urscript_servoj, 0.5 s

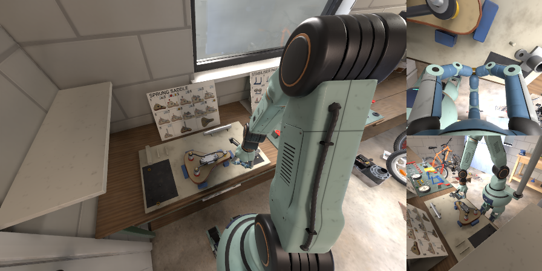R joints 23 20 136 9 17 68, 289 -130 54, 0 0 -100, -17 -99 0, 8, tips 0 -12 132, 10 5 132, -10 6 133. Torso joints 283. Base. Head -22 51. Camera 43 182 709, 59 -23 -77, -37 -93 0
servoj([0.3954, 0.3544, 2.3796, 0.1622, 0.2944, 1.1917])
rq_move(241)
set_thumb([0.000, -0.012, 0.132])
set_index([0.010, 0.005, 0.132])
set_middle([-0.010, 0.006, 0.133])
set_torso([0.283])
set_base([0.000, 0.000, 0.0000])
set_head([-0.3761, 0.8860])

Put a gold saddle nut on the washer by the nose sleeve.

servoj([0.3445, 0.3229, 2.3431, 0.1239, 0.3569, 0.3837])
rq_move(255)
set_thumb([0.000, -0.011, 0.131])
set_index([0.007, 0.004, 0.130])
set_middle([-0.007, 0.004, 0.131])
set_head([-0.3747, 0.8864])
